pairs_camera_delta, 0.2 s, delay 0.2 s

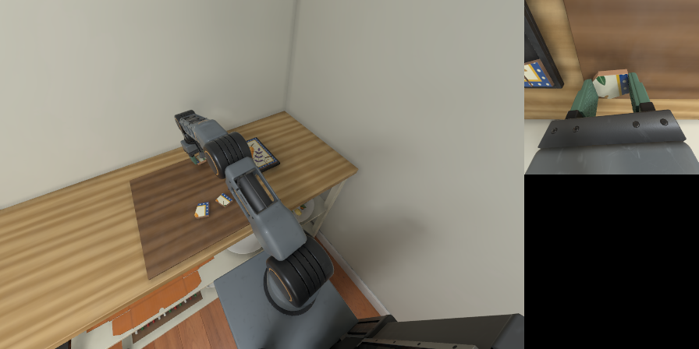R -283 -79 846, 0 65 76, -73 52 -44, 50. Base. Camera 646, 0 -64 -76

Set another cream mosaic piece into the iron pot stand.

position x=+76 y=-19 z=-1 rotation rx=+0.1 ry=+4.0 rz=+4.6 grip=-4 | base forward=+0 left=+0 turn_left=+0.0
